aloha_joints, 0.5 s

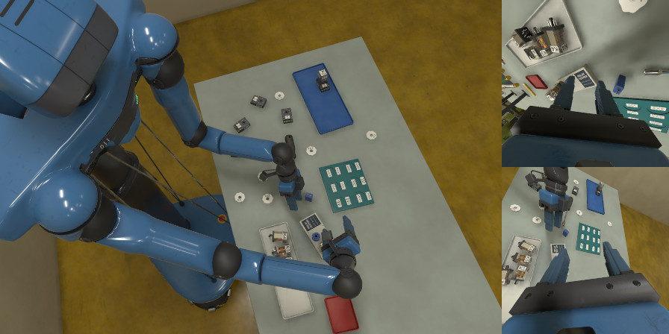R joints -6 45 56 55 -105 53, 629 17 1106, -23 77 -60, 62 59 52, 64. L joints -1 -5 106 21 -82 1, 476 127 906, 32 -37 -88, 7 93 -36, 40. Torso joints 776. Base. Camera 588 -339 2294, -20 36 -91, 95 31 -9
[-0.021, -0.084, 1.853, 0.372, -1.424, 0.023, 0.43, -0.102, 0.794, 0.980, 0.957, -1.841, 0.927, 0.68, 0.776, 0.000, 0.000, 0.000]

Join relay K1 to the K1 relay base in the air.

[-0.207, 0.015, 1.768, 0.299, -1.473, -0.175, 0.43, -0.102, 0.793, 0.981, 0.957, -1.841, 0.927, 0.68, 0.776, 0.000, 0.000, 0.000]
